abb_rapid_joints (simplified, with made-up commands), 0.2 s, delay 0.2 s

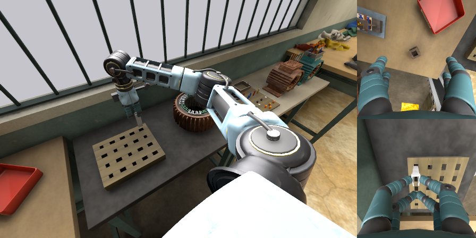R joints 72 46 -65 83 -104 100 49, 544 -272 152, 0 0 -100, -96 28 0, 10, tips 18 -14 130, 19 12 131, -19 6 130, -19 -5 130. L joints 119 52 -108 87 -73 97 -57, 511 295 287, 0 0 -100, 0 -100 0, 112, tips 19 66 131, 19 -66 131, -19 -66 131, -19 66 131. Torso joints 652. Base. Head -49 46. Camera 107 -61 592, 45 -52 -72, -75 -66 0
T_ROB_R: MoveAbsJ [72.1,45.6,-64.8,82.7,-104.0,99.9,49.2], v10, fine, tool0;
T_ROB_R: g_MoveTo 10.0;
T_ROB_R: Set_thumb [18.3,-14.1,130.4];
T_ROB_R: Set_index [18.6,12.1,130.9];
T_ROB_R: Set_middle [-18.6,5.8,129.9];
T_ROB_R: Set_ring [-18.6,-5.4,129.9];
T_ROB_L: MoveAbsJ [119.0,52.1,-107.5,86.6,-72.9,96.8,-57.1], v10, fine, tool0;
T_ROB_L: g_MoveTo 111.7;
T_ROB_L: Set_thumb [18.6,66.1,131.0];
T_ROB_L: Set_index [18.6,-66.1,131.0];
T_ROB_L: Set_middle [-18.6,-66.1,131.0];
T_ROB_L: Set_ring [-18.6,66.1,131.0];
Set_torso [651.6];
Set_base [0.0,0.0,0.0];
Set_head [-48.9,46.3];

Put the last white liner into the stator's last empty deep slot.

T_ROB_R: MoveAbsJ [77.2,52.2,-61.9,84.6,-99.8,106.8,34.7], v200, fine, tool0;
T_ROB_R: g_MoveTo 0.0;
T_ROB_R: Set_thumb [18.3,-5.4,127.0];
T_ROB_R: Set_index [18.6,-2.3,125.0];
T_ROB_R: Set_middle [-18.6,-5.5,124.0];
T_ROB_R: Set_ring [-18.6,5.9,124.0];
T_ROB_L: MoveAbsJ [119.1,52.0,-107.5,86.7,-72.9,96.8,-57.0], v10, fine, tool0;
Set_head [-48.7,46.3];
